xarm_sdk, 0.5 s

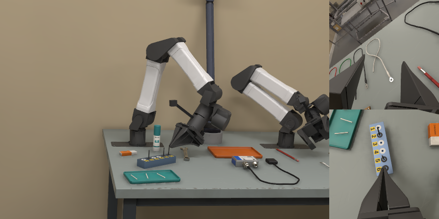R 281 -208 60, 32 -55 -77, -85 -52 2, 2. L 279 318 102, 91 -16 -38, -38 -68 -63, 75. Camera 2041 -552 523, -97 17 -19, 16 98 6
right.set_servo_cartesian([281.4, -208.0, 60.0, 178.8, -39.9, -57.7])
right.set_gripper_position(24)
left.set_servo_cartesian([279.5, 317.5, 102.1, -120.9, -43.0, -77.5])
left.set_gripper_position(850)

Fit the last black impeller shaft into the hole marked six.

right.set_servo_cartesian([280.9, -209.0, 54.2, 180.3, -39.5, -58.6])
right.set_gripper_position(7)
